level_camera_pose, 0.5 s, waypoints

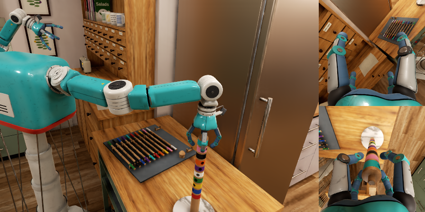R 165 439 658, 1 100 2, -17 2 -99, 53, tips 0 -33 123, 33 0 123, 0 33 123, -33 0 123. L -618 173 1354, 83 55 11, 22 -14 -97, 126, tips 0 73 123, 73 0 123, 0 -73 123, -73 0 123. Base. Camera 1628, 1 41 91, 100 -2 0
R541610414501600502483502401053t500500500i500500500m500500500r500500500 L346543588583555511522486403126t500500500i500500500m500500500r500500500 B500500500

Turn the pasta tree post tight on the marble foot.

R541610414501600502580501440053
